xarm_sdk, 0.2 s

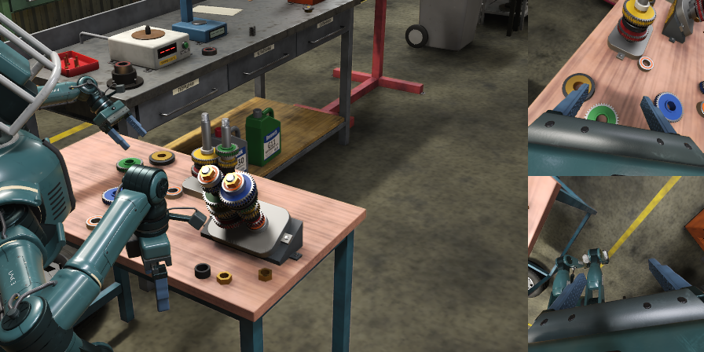R 279 -348 224, -1 0 -100, 0 -100 0, 110. L 375 561 113, 55 -46 -70, -63 -78 1, 92. Base. Camera 150 -1395 985, 27 84 -46, 95 -32 -2
right.set_servo_cartesian([279.2, -348.0, 224.0, -180.0, 0.4, 0.0])
right.set_gripper_position(850)
left.set_servo_cartesian([375.2, 561.3, 113.3, 179.2, -45.8, -38.6])
left.set_gripper_position(712)
base.move(0.0, 0.0, 0.0)

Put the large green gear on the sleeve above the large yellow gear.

right.set_servo_cartesian([279.0, -347.7, 223.9, -180.0, 0.4, 0.0])
left.set_servo_cartesian([360.3, 588.8, 85.3, 179.2, -45.8, -45.1])
base.move(-0.1, 0.1, 0.0)
